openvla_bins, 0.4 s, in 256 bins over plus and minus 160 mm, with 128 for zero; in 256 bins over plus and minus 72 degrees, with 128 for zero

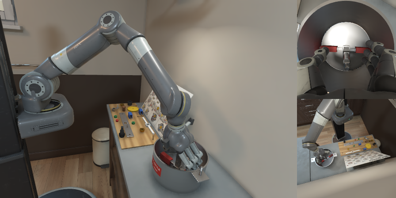R 126 245 659, 15 83 54, 65 33 -69, 108, tips 0 -66 176, 30 65 178, 0 65 178, -30 65 178. Camera 525, 9 -93 -36

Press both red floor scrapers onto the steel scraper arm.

126 145 134 128 128 128 182 128 128 128 128 128 128 128 128 128 128 128 128
